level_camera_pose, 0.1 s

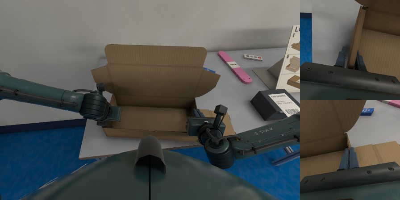R 182 442 311, 3 44 90, 100 1 -4, 2. L -162 482 316, -4 90 43, 99 8 -7, 21. Base. Head 0 50. Camera 500, 0 76 65, 100 0 0
R546611328503544590600501496002 L459620329496590543599508493021 B500500500 E500500

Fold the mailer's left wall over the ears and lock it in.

R546611328503544590600501496000 L459621329496590543599508493020
